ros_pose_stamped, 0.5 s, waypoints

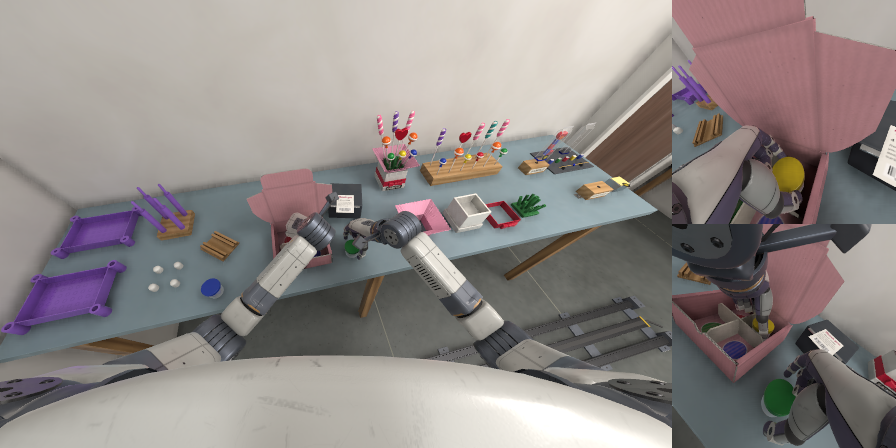R 489 -53 42, -10 18 -98, 87 49 0, 46, tips 15 5 124, 15 89 125, 6 44 74, -10 40 66, -21 40 59. L 552 92 46, 32 -19 -93, -52 -85 0, 31, tips 15 -14 124, 15 -74 125, 7 -45 62, -10 -43 56, -22 -42 51. Base. Head 0 54. Camera 123 0 668, 59 0 -81, 0 -100 0
right_pose: {position: {x: 0.4890, y: -0.0534, z: 0.0423}, orientation: {x: -0.503, y: -0.858, z: -0.054, w: 0.090}}
right_gripper: {position: 0.0458}
right_thumb: {thumb_x: 0.0152, thumb_y: 0.0054, thumb_z: 0.1242}
right_index: {index_x: 0.0151, index_y: 0.0887, index_z: 0.1250}
right_middle: {middle_x: 0.0061, middle_y: 0.0437, middle_z: 0.0743}
right_ring: {ring_x: -0.0099, ring_y: 0.0404, ring_z: 0.0660}
right_little: {little_x: -0.0215, little_y: 0.0395, little_z: 0.0591}
left_pose: {position: {x: 0.5524, y: 0.0916, z: 0.0460}, orientation: {x: 0.945, y: -0.266, z: 0.182, w: 0.052}}
left_gripper: {position: 0.0309}
left_thumb: {thumb_x: 0.0150, thumb_y: -0.0139, thumb_z: 0.1244}
left_index: {index_x: 0.0146, index_y: -0.0743, index_z: 0.1251}
left_middle: {middle_x: 0.0065, middle_y: -0.0453, middle_z: 0.0625}
left_ring: {ring_x: -0.0099, ring_y: -0.0433, ring_z: 0.0557}
left_little: {little_x: -0.0220, little_y: -0.0421, little_z: 0.0508}
base: {forward: 0.0000, left: 0.0000, turn_left: 0.000}
head: {pan: 0.002, tilt: 0.944}

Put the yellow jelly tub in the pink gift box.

right_pose: {position: {x: 0.4890, y: -0.0535, z: 0.0426}, orientation: {x: -0.503, y: -0.858, z: -0.054, w: 0.090}}
right_gripper: {position: 0.0359}
right_thumb: {thumb_x: 0.0152, thumb_y: 0.0123, thumb_z: 0.1242}
right_index: {index_x: 0.0151, index_y: 0.0800, index_z: 0.1251}
right_middle: {middle_x: 0.0061, middle_y: 0.0437, middle_z: 0.0745}
right_ring: {ring_x: -0.0100, ring_y: 0.0403, ring_z: 0.0657}
right_little: {little_x: -0.0216, little_y: 0.0390, little_z: 0.0597}
left_pose: {position: {x: 0.5524, y: 0.0916, z: 0.0463}, orientation: {x: 0.945, y: -0.266, z: 0.182, w: 0.052}}
left_gripper: {position: 0.0343}
left_thumb: {thumb_x: 0.0149, thumb_y: -0.0104, thumb_z: 0.1243}
left_index: {index_x: 0.0147, index_y: -0.0776, index_z: 0.1251}
left_middle: {middle_x: 0.0065, middle_y: -0.0445, middle_z: 0.0630}
left_ring: {ring_x: -0.0100, ring_y: -0.0436, ring_z: 0.0555}
left_little: {little_x: -0.0216, little_y: -0.0421, little_z: 0.0507}
head: {pan: 0.004, tilt: 0.943}
